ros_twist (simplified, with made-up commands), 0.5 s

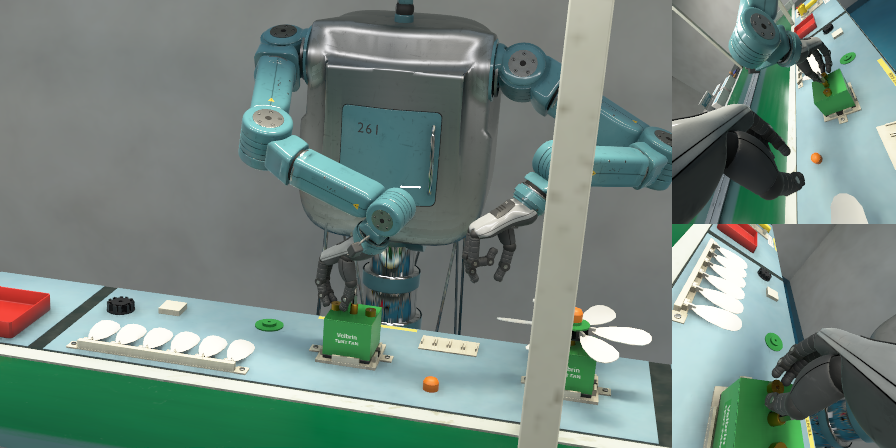R 371 -36 102, 0 0 -100, -54 -84 0, 20, tips 15 30 124, 24 64 126, 6 64 125. L 407 232 203, 1 0 -100, -47 88 0, 16, tips 15 -25 124, 16 -68 125, 7 -44 74. Base. Camera 2046 339 810, -93 -21 -31, -24 97 5

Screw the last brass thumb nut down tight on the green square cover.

right_twist: {linear: {x: 0.000, y: 0.001, z: -0.002}, angular: {x: 0.01, y: 0.01, z: -1.58}}
right_gripper: {position: 0.000}
right_thumb: {thumb_x: 0.003, thumb_y: 0.031, thumb_z: -0.012}
right_index: {index_x: -0.003, index_y: -0.012, index_z: -0.006}
right_middle: {middle_x: 0.000, middle_y: -0.010, middle_z: -0.006}
left_twist: {linear: {x: 0.000, y: 0.000, z: 0.000}, angular: {x: 0.00, y: 0.00, z: 0.00}}
left_gripper: {position: 0.015}
left_thumb: {thumb_x: 0.000, thumb_y: 0.000, thumb_z: 0.000}
left_index: {index_x: 0.000, index_y: 0.000, index_z: 0.000}
left_middle: {middle_x: 0.000, middle_y: 0.000, middle_z: 0.000}
cmd_vel: {linear: {x: 0.000, y: 0.000}, angular: {z: 0.000}}
